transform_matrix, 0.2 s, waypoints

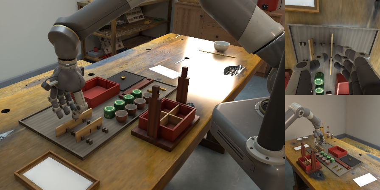R 415 562 81, 6 5 -100, 78 62 8, 19, tips 0 -26 176, 30 16 178, 0 16 178, -30 16 178. Base. Camera -400 562 567, 84 -27 -47, -29 -96 4
matrix: -0.620 0.782 0.062 0.415 0.784 0.618 0.046 0.562 -0.002 0.077 -0.997 0.081; gripper: 0.019; thumb: 0.000 -0.026 0.176; index: 0.030 0.016 0.178; middle: 0.000 0.016 0.178; ring: -0.030 0.016 0.178
base: 0.000 0.000 0.000

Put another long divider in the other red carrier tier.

matrix: -0.620 0.782 0.063 0.416 0.785 0.618 0.052 0.563 0.001 0.082 -0.997 0.080; gripper: 0.012; thumb: 0.000 -0.018 0.173; index: 0.030 0.011 0.176; middle: 0.000 0.011 0.176; ring: -0.030 0.011 0.176
